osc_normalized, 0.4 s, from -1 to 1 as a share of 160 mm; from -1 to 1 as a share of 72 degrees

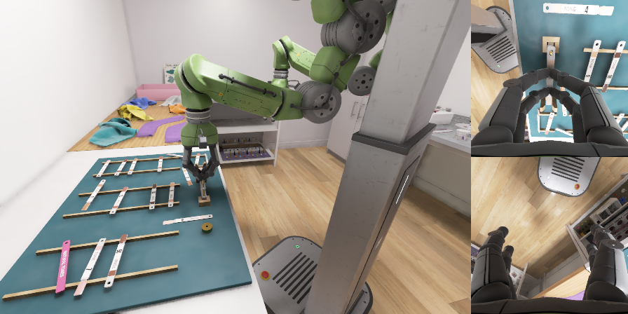R 332 -71 136, 0 0 -100, -28 96 0, 126, tips 18 -74 147, 18 74 147, -18 74 147, -18 -74 147. L 201 397 70, 0 0 -100, 46 89 0, 0, tips 19 6 145, 18 -7 146, -18 -7 146, -18 8 146. Base. Camera -244 660 370, 68 -59 -44, -65 -76 2

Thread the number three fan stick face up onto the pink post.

[0.000, 0.000, 0.000, 0.000, 0.000, 0.000, -1.00, 0.000, 0.000, 0.000, 0.000, 0.000, 0.000, 0.000, 0.000, 0.000, 0.000, 0.000, 0.000, -0.002, -0.002, -0.139, 0.000, 0.000, 0.000, 1.00, 0.000, 0.000, 0.000, 0.000, 0.000, 0.000, 0.000, 0.000, 0.000, 0.000, 0.000, 0.000, 0.000, 0.000, 0.000]
